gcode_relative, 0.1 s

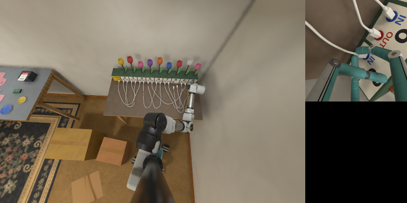R -215 -857 892, 17 -62 -77, 20 -74 64, 34, tips 0 54 154, 8 0 198, -9 2 198. Base. Head -72 66. Camera -13 -67 1991, 13 -38 -92, -95 -31 0

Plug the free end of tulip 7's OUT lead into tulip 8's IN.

G91 G1 X0.0 Y0.0 Z0.0 A0.0 B0.0 C0.0 S17.5
